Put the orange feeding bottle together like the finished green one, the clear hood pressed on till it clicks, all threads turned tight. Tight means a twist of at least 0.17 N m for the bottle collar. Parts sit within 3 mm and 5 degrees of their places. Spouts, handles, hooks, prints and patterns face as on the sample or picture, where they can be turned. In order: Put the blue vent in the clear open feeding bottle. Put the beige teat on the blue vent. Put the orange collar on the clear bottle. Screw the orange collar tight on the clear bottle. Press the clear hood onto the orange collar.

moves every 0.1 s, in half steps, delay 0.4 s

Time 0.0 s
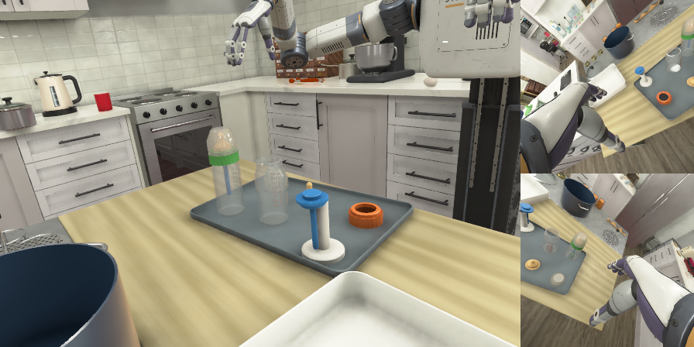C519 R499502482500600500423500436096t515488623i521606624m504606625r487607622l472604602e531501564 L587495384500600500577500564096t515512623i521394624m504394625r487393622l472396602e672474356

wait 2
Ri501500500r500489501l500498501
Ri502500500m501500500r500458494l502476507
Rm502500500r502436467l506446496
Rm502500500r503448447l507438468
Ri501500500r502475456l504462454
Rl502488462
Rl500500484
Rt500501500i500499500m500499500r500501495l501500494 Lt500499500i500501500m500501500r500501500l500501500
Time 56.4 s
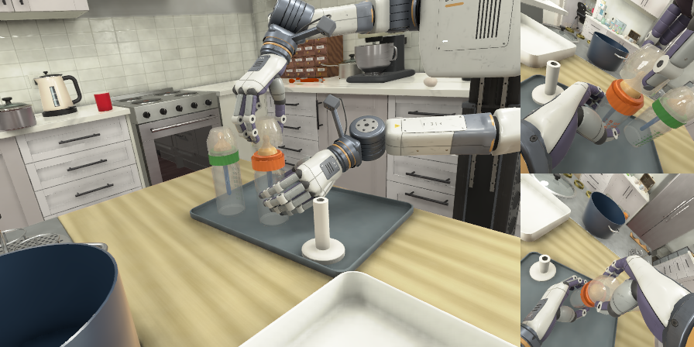C519 R502534408500600500424500435049t515513625i523578626m506578625r490542556l478541551e522486508 L502563408414544525528501596055t515488624i521419625m504417626r488419622l473421609e630540399

R499522502t502526495i499488498m500487497
R498526500t502527495
R500524500t502528495
R500524500
R500524500
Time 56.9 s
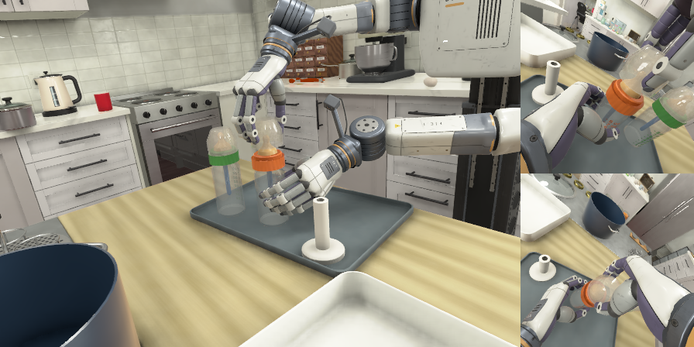C519 R502535408500600500424500435052t515511624i524579626m506579625r490542556l478542551e522487508 L502563408414544525528501596055t515488624i521419625m504417626r488419622l473421609e630540399

R500526500
R500534500
R500540500
R498546500
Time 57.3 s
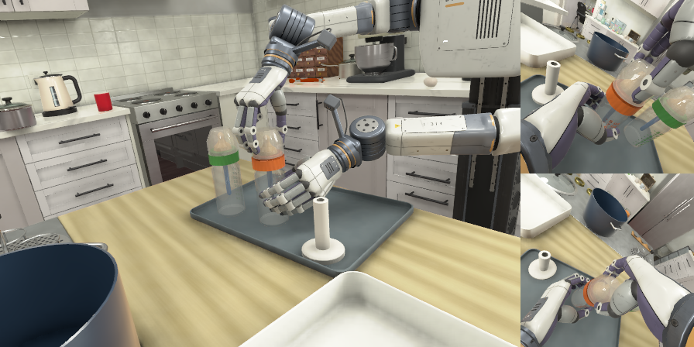C519 R502539408500600500424500435054t515511624i524579625m505579625r490542556l478541551e522488508 L502563408414544525528501596055t515488624i521419625m504417626r488419622l473421609e630540399

R499546502
hold
Lt502468492m501511497r500505500
hold
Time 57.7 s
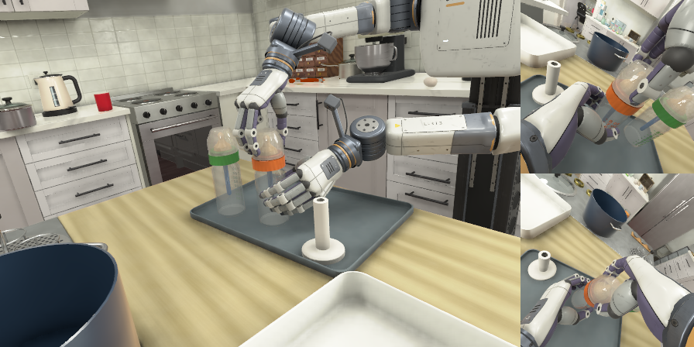C519 R502540408499600499424499435054t514510624i524578625m505579624r490542556l478541551e523489508 L503563408414544525528501596055t515487624i521418625m504417626r488419622l473421609e630540399

hold
R500530502
R500522502
R500512502
R500504502
R500500502
R500496502
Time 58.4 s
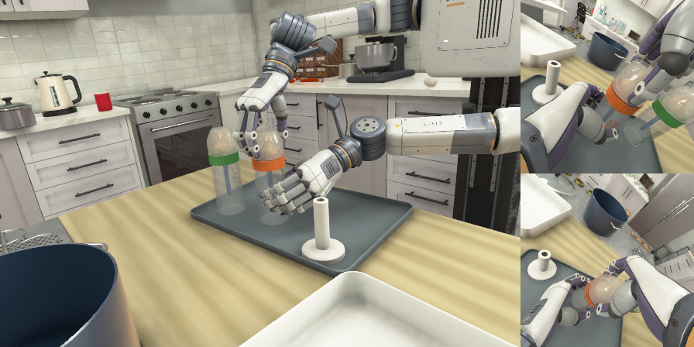C519 R502541408499600499424499435054t514510624i524578625m505578624r490542556l478542551e523489508 L503563408414544525528501596055t515487624i521418625m505416625r487419622l473421609e630540399

R500494502
R500492500
hold
hold
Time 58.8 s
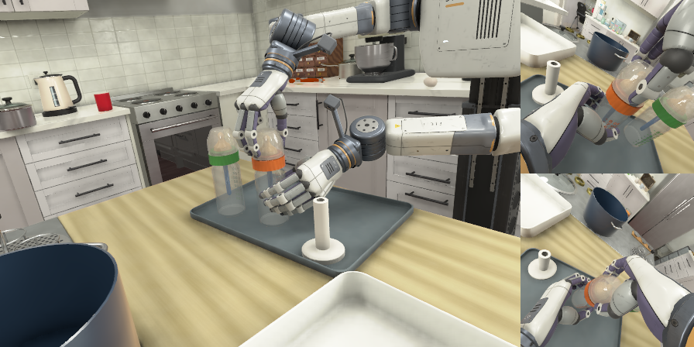C519 R502540408500600500424500435054t515510624i524579625m505579625r490542556l478541551e522489508 L502563408414544525528501596055t515487624i521419625m505417625r487419622l473421609e630540399

R500498500
hold
hold
R500490500t502531494i498486497m501484496
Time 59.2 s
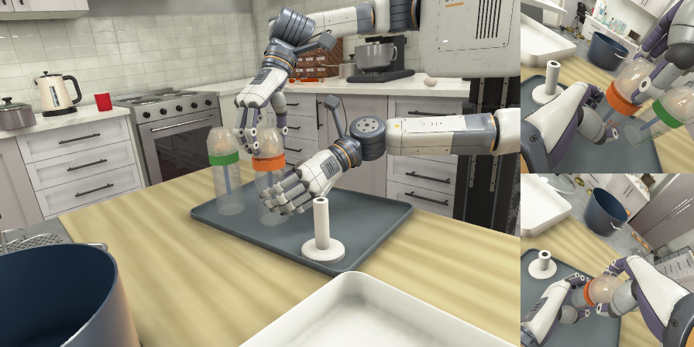C519 R502539408500600500424500435054t515510624i524579625m505579625r490542556l478542551e522488508 L502563408414544525528501596055t515487624i521419625m505417625r487419622l473421609e630540399

R500482500i498485498
hold
R500500500
R498514500
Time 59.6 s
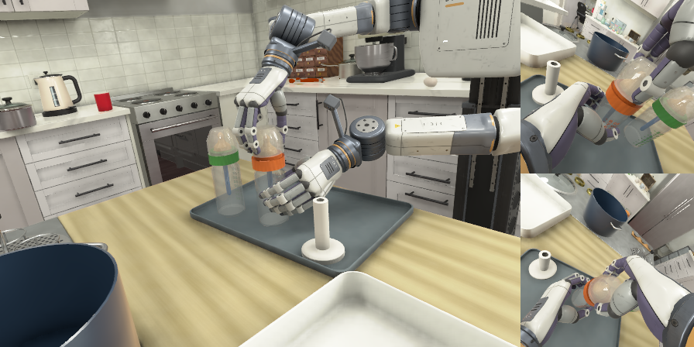C519 R502539408500600500424500435054t515510624i524579625m505579625r490542556l478542551e522488508 L502563408414544525528501596055t515487624i521419625m505417625r487419622l473421609e630540399

R498522500
R500524500
R500524500
R500526500
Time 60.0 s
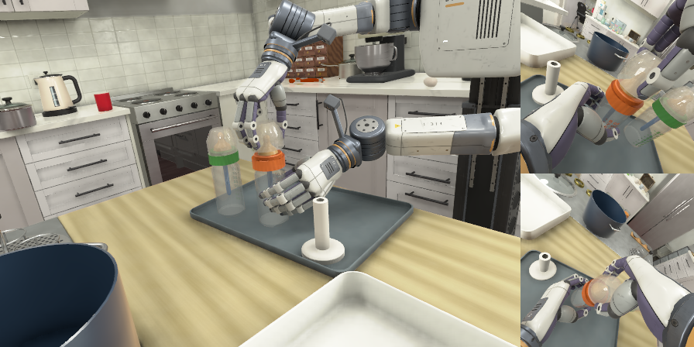C519 R502537408500600500424500435054t515510624i524579626m506579625r490542556l478542551e522487508 L502563408414544525528501596055t515487624i521419625m505417625r487419622l473421609e630540399

R500528500
R500536500
R500540502
R500540502
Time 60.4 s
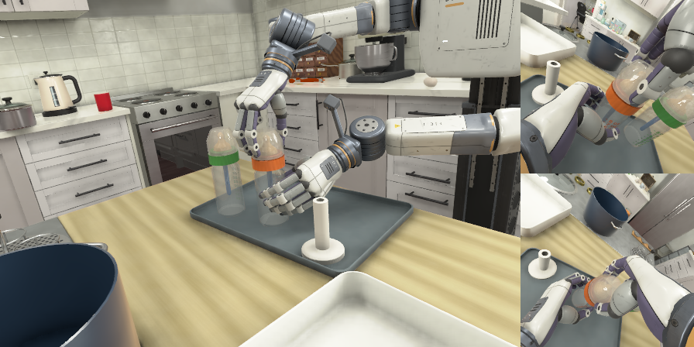C519 R502541408500600500424500435054t515510624i524579626m506579625r490542556l478541551e522489508 L502563408414544525528501596055t515487624i521419625m505417625r487419622l473421609e630540399

R500540502
hold
hold
R500532502
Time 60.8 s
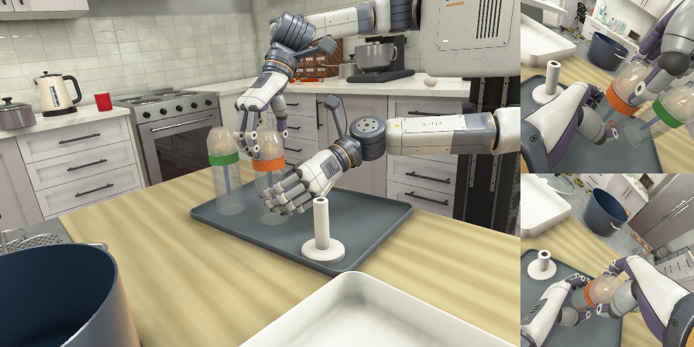C519 R502541408499600498424498435054t514509624i524578625m506578624r490542556l478541551e523490508 L503563408414544525528501596055t515487624i521418625m505416625r487419622l473421609e630540399

R500522502
R500514502
R500506502
R500502502
R500500502
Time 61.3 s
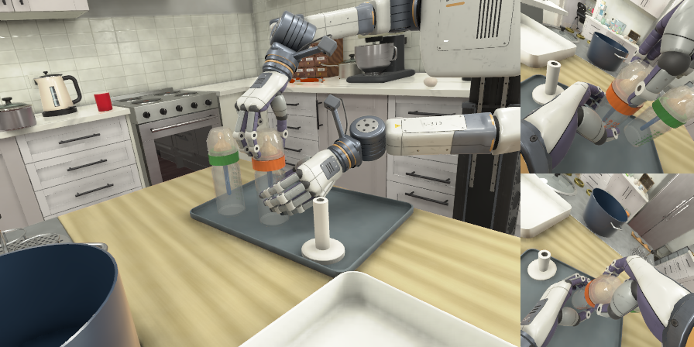C519 R502541408500600499424499435054t514509624i524578625m506578624r490542556l478541551e523489508 L502563408414544525528501596055t515487624i521419625m505417625r487419622l473421609e630540399

R500498502
R500496502
hold
Lm499510499r501505499
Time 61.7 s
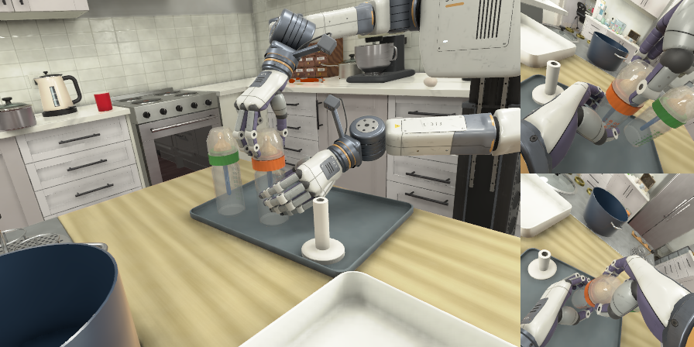C519 R502540408500600500424500435054t514510624i524578626m506579625r490542556l478541551e522489508 L502563408414544525528501596055t515487624i521419625m505417625r487419622l473421609e630540399

hold
hold
R500486500
R500470500
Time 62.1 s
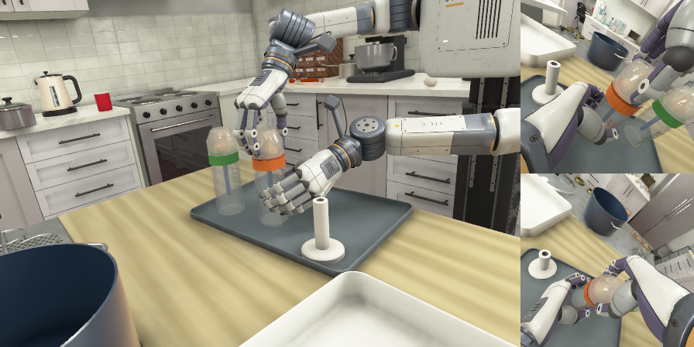C519 R502540408500600500424500435054t514510624i525579626m506579625r490542556l478541551e522489508 L502563408414544525528501596055t515488624i521419625m504417625r488419622l473421609e630540399

R500452500
R500446500
R500450500
R500462500
R500490500
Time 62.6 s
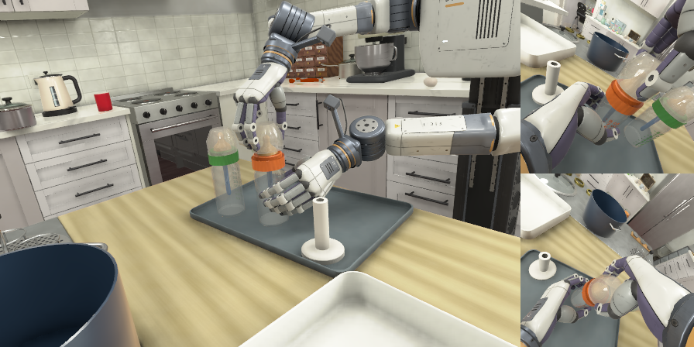C519 R502535408500600500424500435054t514510624i525578626m506579625r490542556l478541551e522486508 L502563408414544525528501596055t515487624i521419625m504417625r488419621l473421609e630540399

R500516500
R500538500
R500544498
R500542498
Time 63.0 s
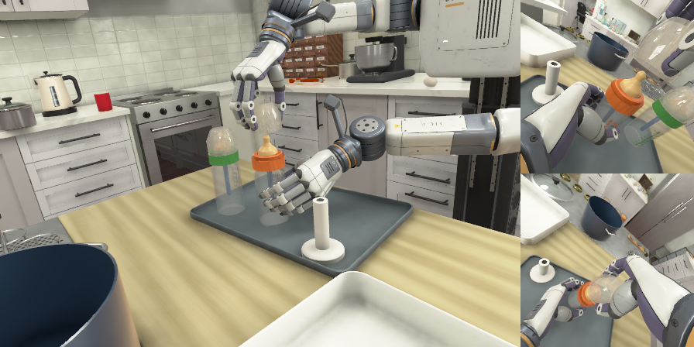C519 R502528408500600500424500435054t514510624i524578626m506579625r490542556l478542551e522483508 L502563408414544525528501596055t515487624i521419625m504417625r488419621l473421609e630540399

R500536500
R500528500
R500522500
R500518500
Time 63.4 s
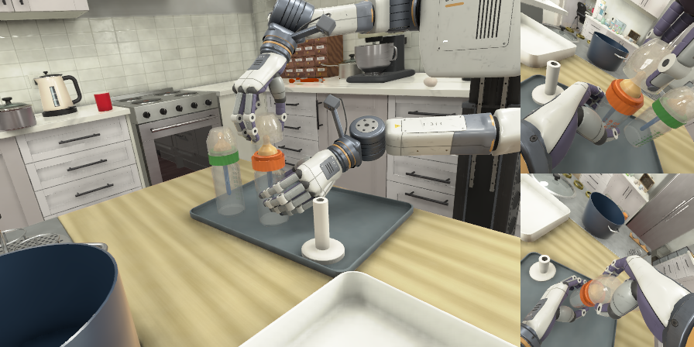C519 R502535408500600500424500435054t514510624i525578626m506579625r490542556l478541551e522486508 L502563408414544525528501596055t515487624i521419625m504417625r488419621l473421609e630540399

R500518500
R500520500
R500520500
R500526502
